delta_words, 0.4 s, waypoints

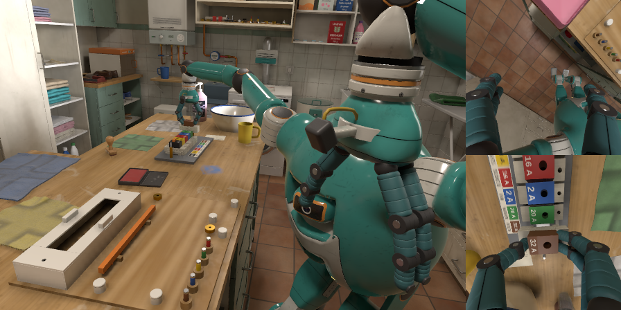R -183 378 1371, 0 100 1, -98 0 19, 39, tips 0 -28 145, 12 28 146, -12 28 146. L 140 193 288, 0 100 0, -46 0 89, 126, tips 0 75 145, 12 -74 147, -12 -74 147. Base. Camera 485, 2 36 93, 100 -5 0

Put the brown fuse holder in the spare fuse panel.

R down 21 tipaway 0 close 15t500524492i500482495m500481495 L right 0 B500500500
